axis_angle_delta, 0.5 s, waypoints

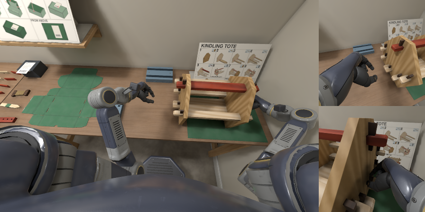R 450 -409 976, 12 59 -80, 99 -2 14, 7, tips 15 31 125, 15 62 126, 6 44 74, -10 40 66, -21 39 59. L 406 57 1071, 0 -60 -80, -100 0 0, 8, tips 15 -30 124, 15 -63 125, 6 -44 74, -10 -40 66, -21 -39 59. Base. Head 4 60. Camera 99 3 1534, 50 3 -87, 6 -100 0

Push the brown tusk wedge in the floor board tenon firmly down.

right position: 0.1 0.0 -0.5; rotation: 0.21 0.54 -0.82 0.1; gripper: 0.7; thumb: 0.0 0.0 0.0; index: 0.0 0.0 0.0; middle: 0.0 0.0 0.0; ring: 0.0 0.0 0.0; little: 0.1 0.0 -0.1
left position: 0.0 0.0 0.0; rotation: 0.02 -1.00 0.00 0.6; gripper: 0.8; thumb: 0.0 -0.1 0.0; index: 0.0 0.0 0.0; middle: 0.0 0.0 -0.1; ring: 0.0 0.0 -0.1; little: 0.0 0.0 -0.1
base: 0.0 0.0 0.0
head: -0.2 -0.1
